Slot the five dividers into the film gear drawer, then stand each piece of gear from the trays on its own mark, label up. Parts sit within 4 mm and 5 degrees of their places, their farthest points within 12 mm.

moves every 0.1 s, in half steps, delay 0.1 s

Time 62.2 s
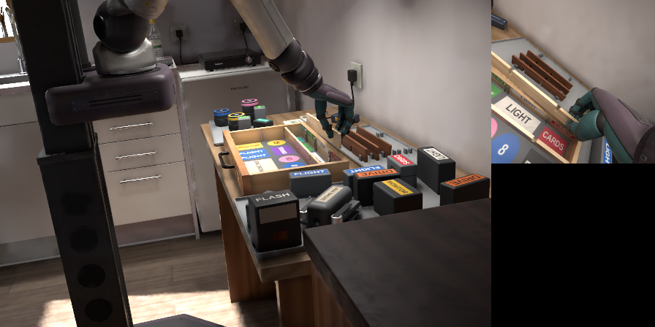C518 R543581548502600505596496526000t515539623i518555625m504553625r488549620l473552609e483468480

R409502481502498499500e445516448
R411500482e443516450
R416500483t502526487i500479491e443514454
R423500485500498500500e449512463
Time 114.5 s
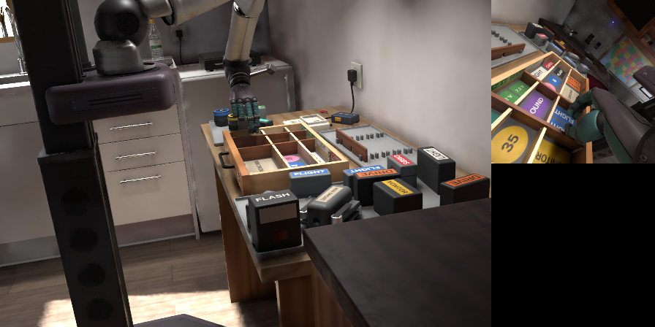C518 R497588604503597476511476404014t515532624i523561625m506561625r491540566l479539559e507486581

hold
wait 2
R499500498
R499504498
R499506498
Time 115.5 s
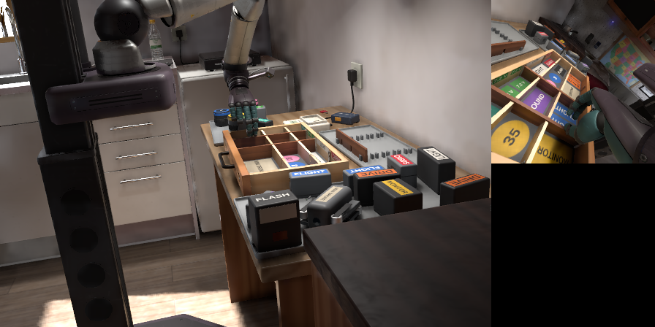C518 R497590605503597476511476404013t515533624i523561625m506561625r491540566l479539560e507487582

R499516496
R499518496
R498522494498500501500
R499498496500500500500t500496502
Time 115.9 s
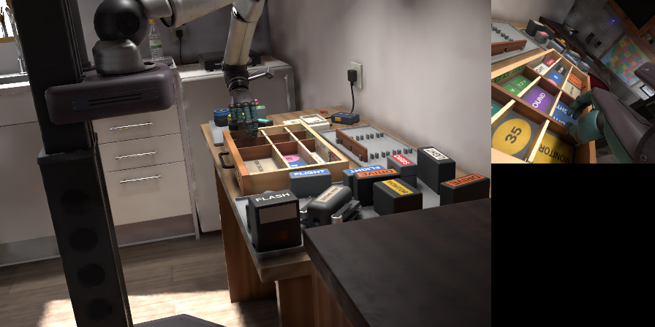C518 R497591606503597477511477403010t515536623i523561625m506561625r491540566l479539560e506488582

R498498494498500501500t500494502
hold
Rt500494502
Rt500494502
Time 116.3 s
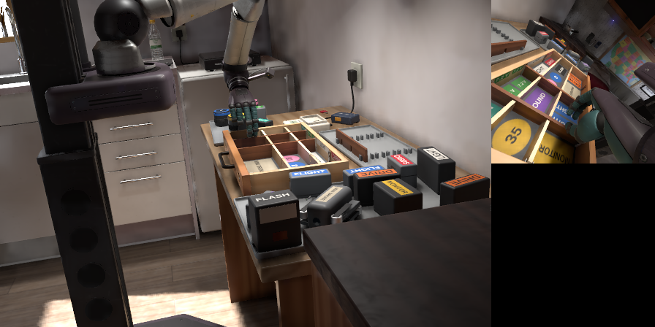C518 R497590605503597477511476403012t515534624i523561625m506561625r491540566l479539560e506487582

hold
R499500496t500494501
R498496494
R498490494498500501500
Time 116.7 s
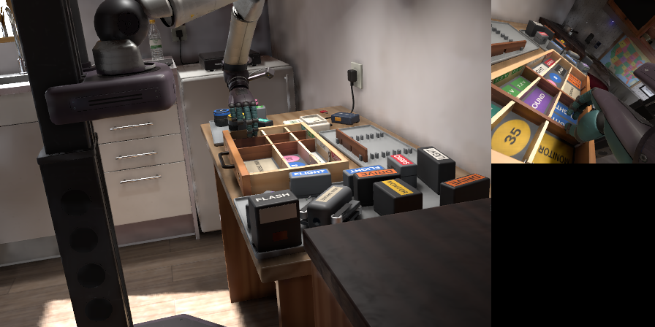C518 R497590605503597476511476404013t515533625i523561625m506561625r491540566l479539560e506487582

R498486494
R498484494
Rt500503499
R499492496t500504499
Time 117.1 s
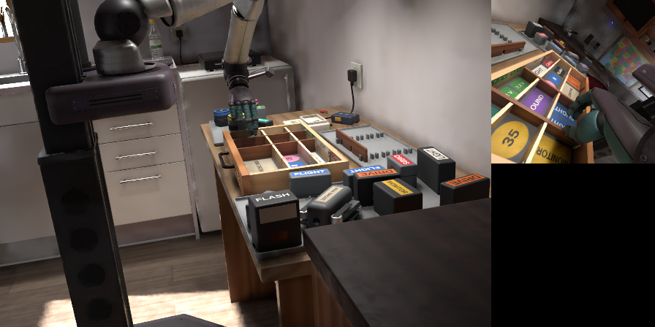C518 R497589605503597476511475404018t515528625i523561625m506561625r491540566l479539560e506486582

hold
hold
hold
R505484496500496500500
R515470494502488499500
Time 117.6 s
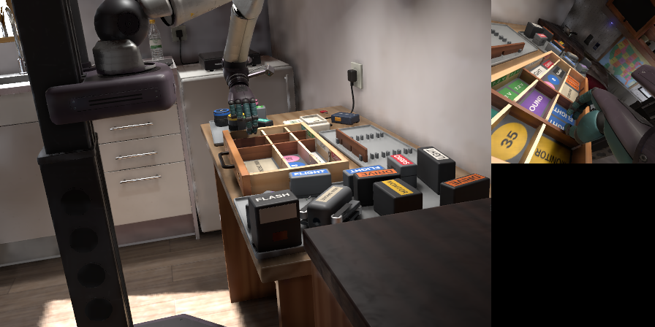C518 R497588604503597475511475404014t515532624i523561625m506561625r491540566l479539560e506485581

R540462486504470501500
R568462478507450502500
R596470472509430503500
R616478468512418505500
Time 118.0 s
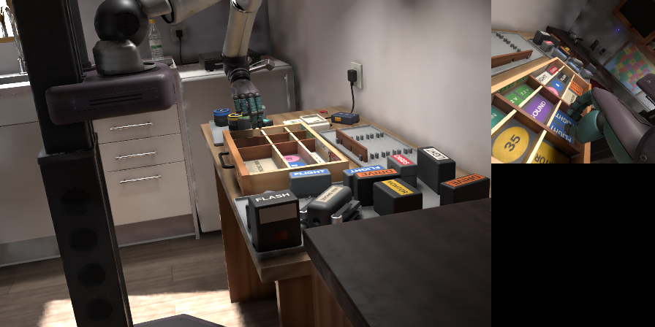C518 R503583603506597478527478406014t515532624i523561625m506561625r491540566l479539560e507478576

R623486466512412507500
R627492464511408507500
R629496464509406510500
R631500463509406510500
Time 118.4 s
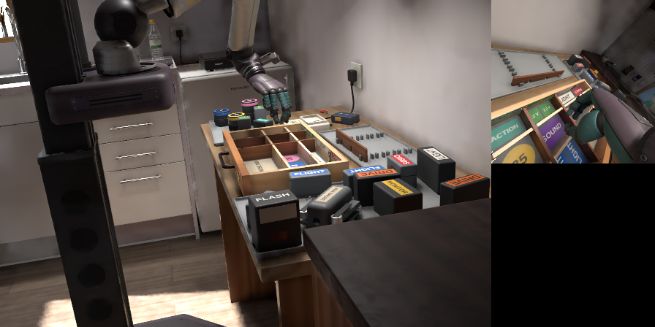C518 R523581598510599488567485427014t515532624i523561625m506561625r491540566l479539560e508468563

R631502463508406512500e504462380
R631506463508406512500e503474378
R629510464506408513500e503486382
R627516464503410512500
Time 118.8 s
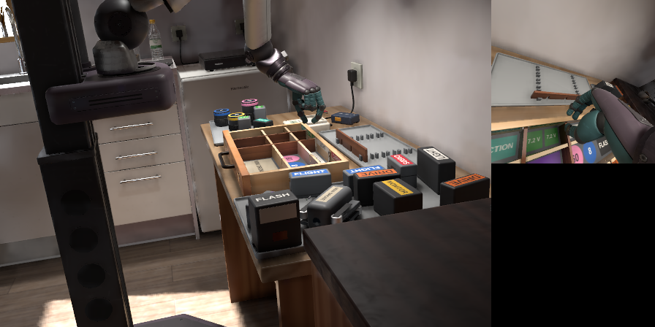C518 R543582594506600496594493467014t515532624i523561625m506561625r491540566l479539560e508463545

R614522468503420510500
R594528472502432508500
R565530481502452506500
R540528488501470504500
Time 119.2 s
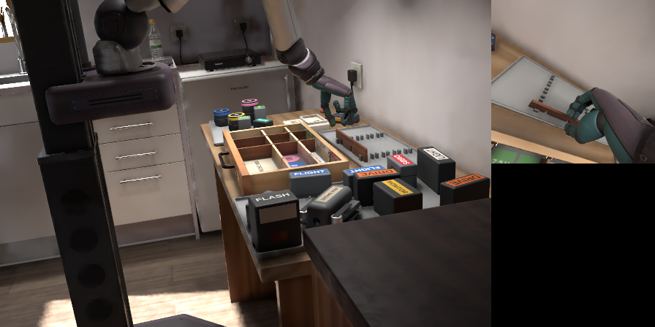C518 R559586589501600499600499508014t515532624i523561625m506561625r491540566l479539560e509465534

R519522494
hold
R503504497
hold
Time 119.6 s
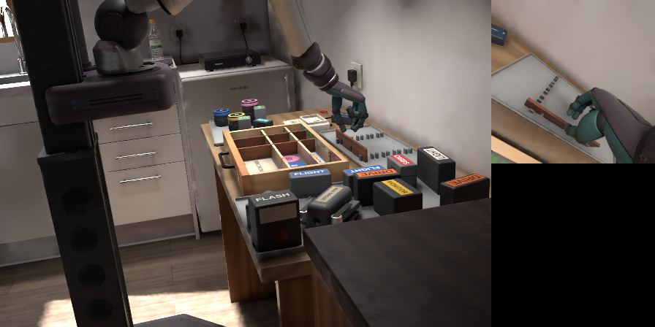C518 R563589588500600499598500517014t515532624i523561625m506561625r491540566l479539560e510467534

hold
hold
R498508501
R498518501
R498530501
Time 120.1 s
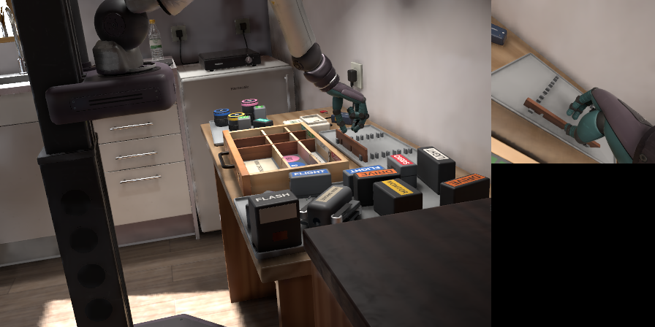C518 R563589588500600499599500517014t515532624i523561625m506561625r491540566l479539560e510467534

R500534500
R499534498
R499530498t500505500i500495500m500496501e513534494
R498522499
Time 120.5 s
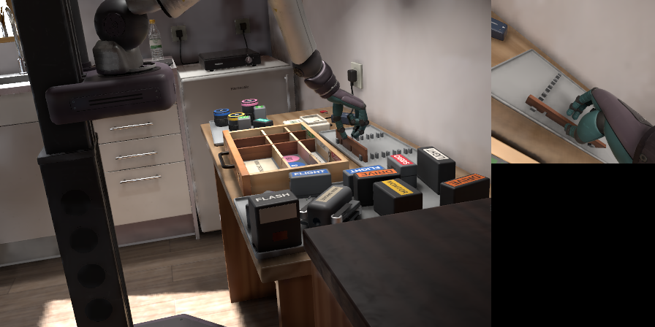C518 R563595588500600499599500517014t515532624i523561625m506561625r491540566l479539560e513473534

R498514499t500505500i500495500m500495500
Rt500505500i500494500m500494500
Rt500505500i500494500m500494500
Rt500502499i500498499m500499499
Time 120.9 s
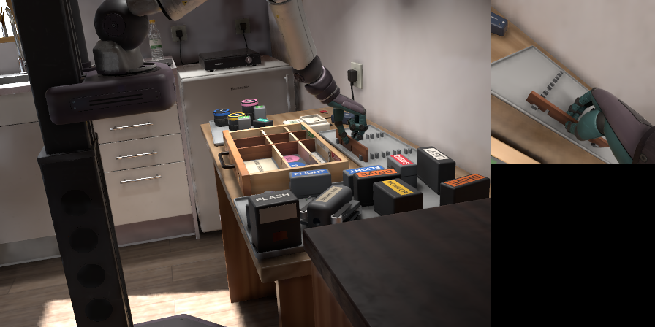C518 R563597588500600499599500517003t515537625i524555626m506555626r491540566l479539560e513475533

Rt501507497i499498498m500499498r500500499l500501499
R498502499500502500500t501508497r500500497l501500497
Rt501508498i500497499m500497499
Ri500496499r500500497l501500497
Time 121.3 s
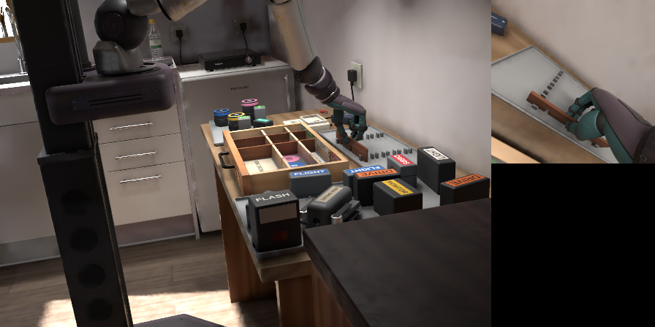C518 R563597588500600499599500517002t515538624i523555625m507555625r491540564l479539558e514475533

R500500500m499496499r500500497
hold
Rr499501498l500501498
R498498499
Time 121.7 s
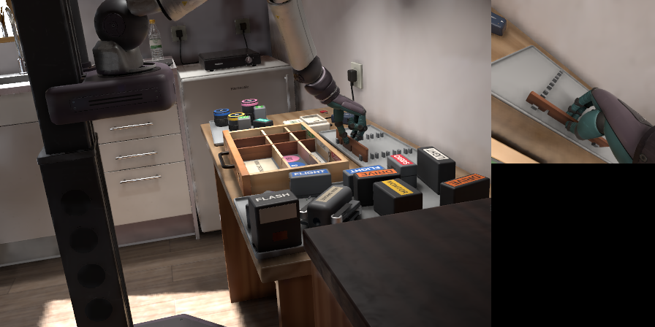C518 R563597588500600499599500516002t515537625i524554625m506555626r491540561l479539555e514475533

R498488499
R498476499r500501499l500501499
R497460497502502499500
R492450494500506500500
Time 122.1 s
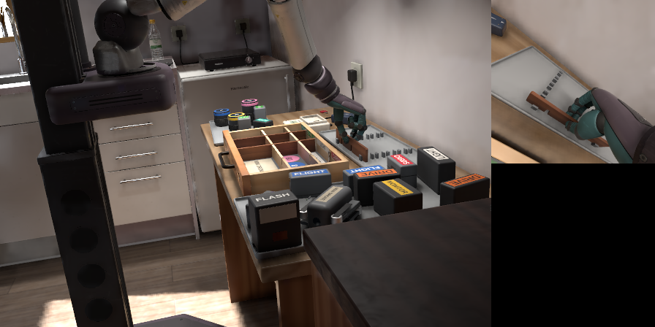C518 R563596588500600499599500516002t515537625i524555625m506555626r490541560l479541554e513473533

R484446488500514500500
R475446480499524498500
R462450472498536499500
R453452462498548499500e478458502
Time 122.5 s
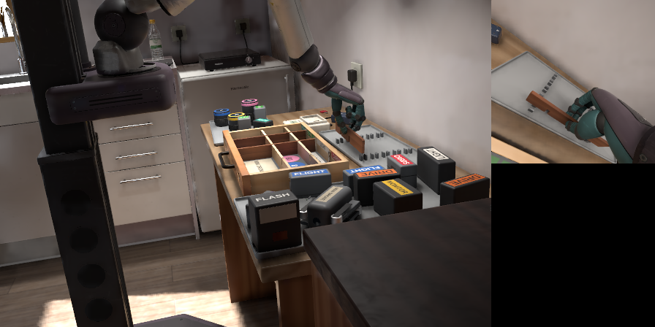C518 R562589587500600499599500511002t515537625i524555625m506555626r490541559l479541553e510467533

R443458454498560499500e479462506
R432464447496570499500e482468510
R424470439496578499500
R419474437494582500500
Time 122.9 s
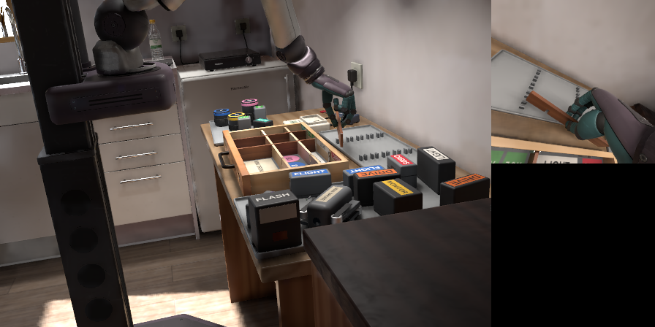C518 R553582580500600498597499477002t515537625i524555625m506555626r490541559l479541553e506459534

R415478431494586500500
R415480431494588500500
R415482431494588500500
R417484433494586502500
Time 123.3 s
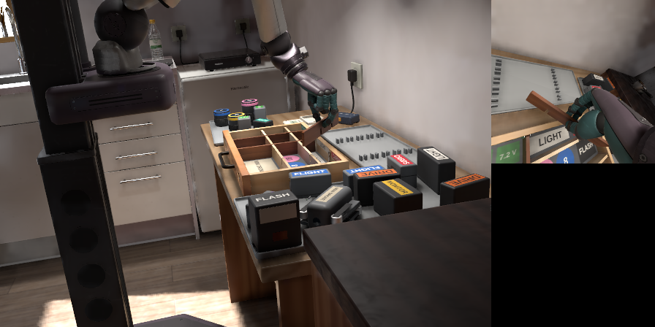C518 R540578570499600496578498437002t515537625i524555625m506555626r490541559l479541553e504456537

R420488434494584502500
R424492439495578504500e502504487
R432500445495572504500
R440506451497562503500
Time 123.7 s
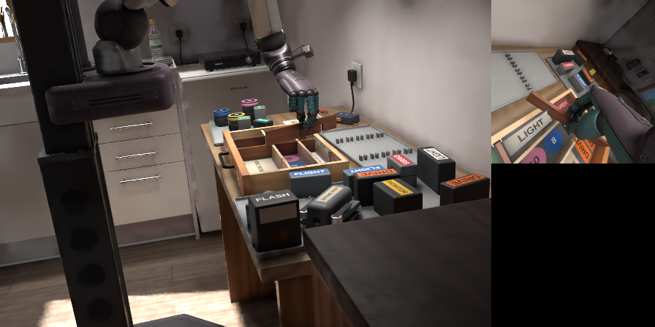C518 R528576560497600494544496410002t515537625i524555625m506555626r490541559l479541553e504455535

R453512460497550503500
R464518469499538502500
R475522478499526502500
R486524487
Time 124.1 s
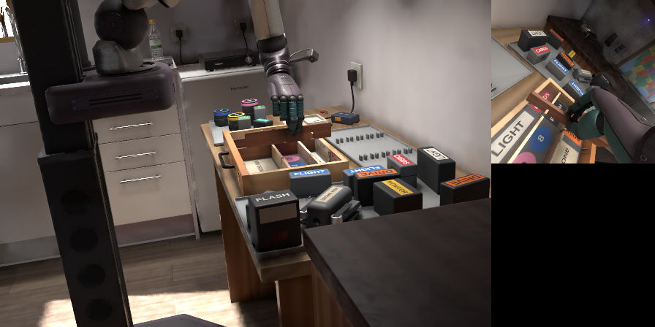C518 R521578554494600494519495402002t515537625i524555625m506555626r490541559l479541553e505458533

R492518494
hold
R498504499500502500500
hold
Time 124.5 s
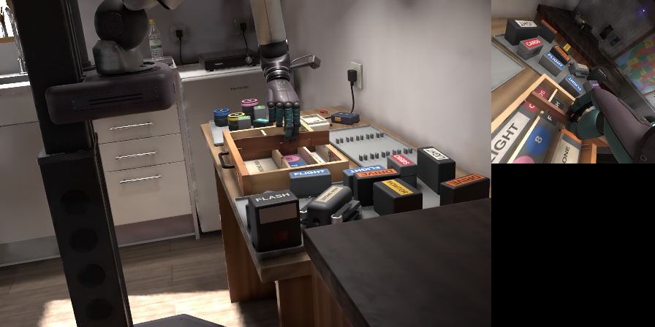C518 R520581553493600494515495401002t515537625i524555625m506555626r490541559l479541553e506459534

hold
hold
R500502500501500502500
R501506502499502504500
R502512501500502506500
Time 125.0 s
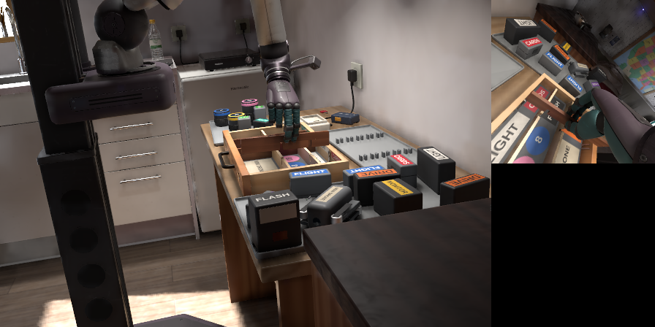C518 R520581553492600494514495401002t515537625i524555625m506555626r490541559l479541553e506460534

R502516501500502508500
R502516501500502508500
R502516499
R502512499500500506500
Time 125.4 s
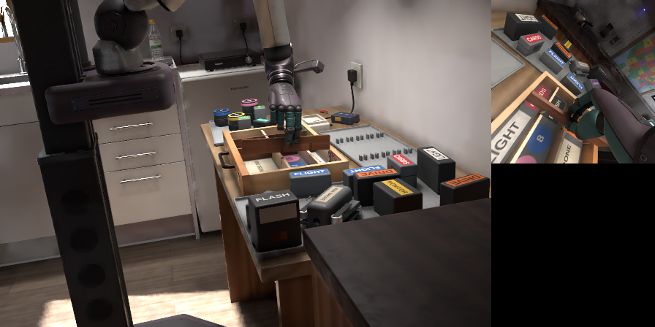C518 R520584553488599494513495401002t515537625i524555625m506555626r490541559l479541553e508463534

hold
R504504499
R504502499499500498500
R502502499501500496500
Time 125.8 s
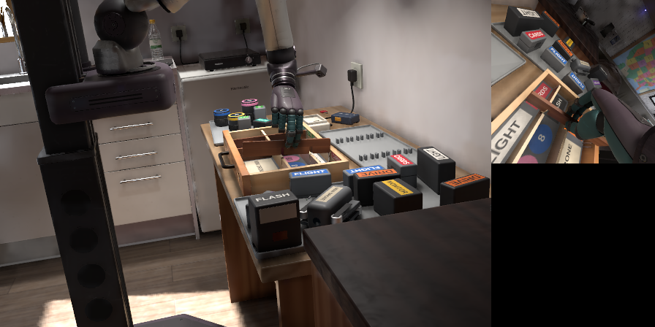C518 R521585554486599494513496401002t515537625i524554625m506555626r490541559l479541553e509464534

R500504500502500493500
R498506499502500491500
R496508499501500489500
R495508497501500489500
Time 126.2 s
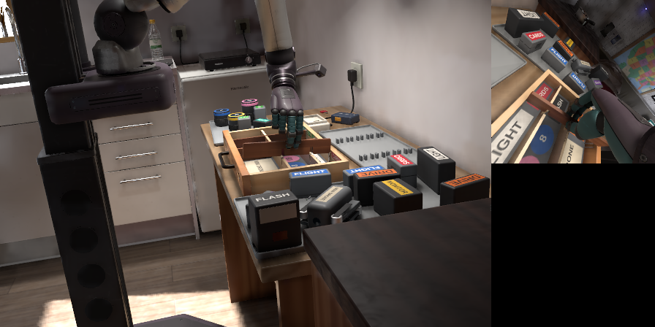C518 R521586554488599494513496401002t514537625i524554625m506555626r490541559l479541553e509464534

R495508497501500489500t503507498i499496499
R495506497501500489500
R494506500501500489500
R496504499502500491500
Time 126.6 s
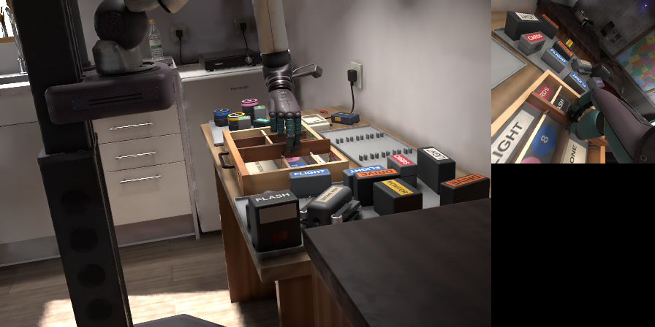C518 R520587553494600495513495401002t515537625i524554626m506555626r490541559l479541553e509464535

hold
hold
hold
hold
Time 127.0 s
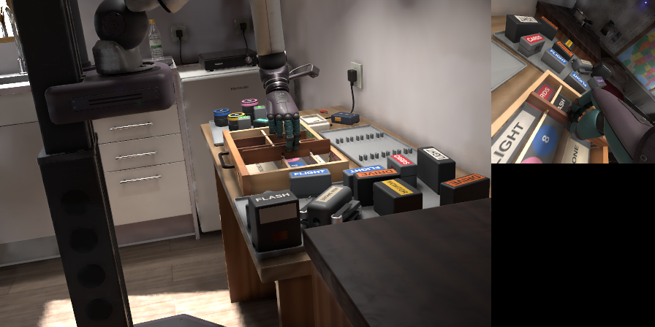C518 R520588554498600495512495401002t515537625i524554626m506555626r490541559l479541553e509464536

R498500499t502510497i499495498m500495497
R496502499499500498500t503518494i498492497m500491496
R495506497t504526489i497487495m499488493r500501499
R495510497501500498500t504527488i497487494m499488493r500501498l500500499
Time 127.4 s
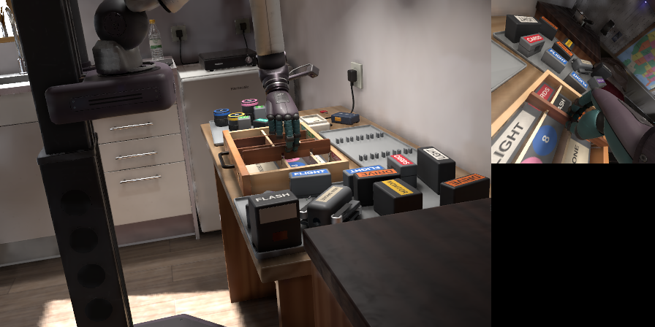C518 R520588554498600495512495401001t515538625i524554626m506554625r490542559l479541553e509464536

R497520497m499487493l500501498
R498532499500500500500i496487494r500501498
R499540498
R498544499499500502500
